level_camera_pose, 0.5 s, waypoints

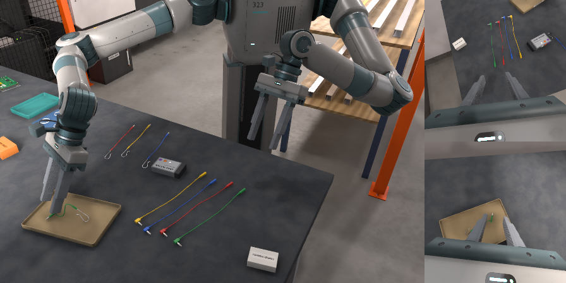R -395 631 638, -34 88 -32, -68 0 73, 46. L 135 543 782, -31 87 -39, -74 4 68, 60. Camera 670, 0 57 82, 100 0 0
R401658410466588468432500573046 L534636446469587461426504568060

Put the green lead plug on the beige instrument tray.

R406636423466586462430504572060 L534636446469587461427504568060
